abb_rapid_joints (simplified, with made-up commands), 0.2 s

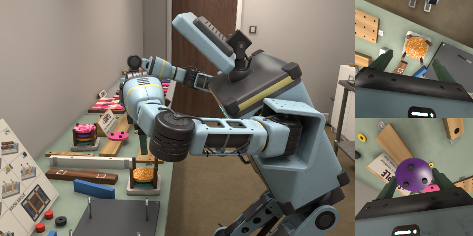R joints 107 72 -58 79 89 -100 -55, 522 -542 130, 12 13 -98, -87 49 -4, 91. L joints 128 24 -80 102 105 -98 81, 452 54 166, -8 -7 -99, 0 100 -7, 104. Torso joints 352. Base. Camera 448 1102 604, -9 -94 -32, -100 9 2
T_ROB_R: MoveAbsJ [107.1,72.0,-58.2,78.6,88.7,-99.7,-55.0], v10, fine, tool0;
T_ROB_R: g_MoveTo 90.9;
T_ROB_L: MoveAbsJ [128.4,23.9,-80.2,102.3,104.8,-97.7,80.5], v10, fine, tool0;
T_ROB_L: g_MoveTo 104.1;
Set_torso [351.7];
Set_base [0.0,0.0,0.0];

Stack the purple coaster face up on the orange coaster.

T_ROB_R: MoveAbsJ [104.9,74.6,-55.0,85.1,95.5,-95.4,-55.7], v200, fine, tool0;
T_ROB_R: g_MoveTo 81.1;
T_ROB_L: MoveAbsJ [127.3,25.4,-77.1,99.4,110.1,-96.6,83.8], v100, fine, tool0;
Set_base [-0.1,-0.1,0.0];
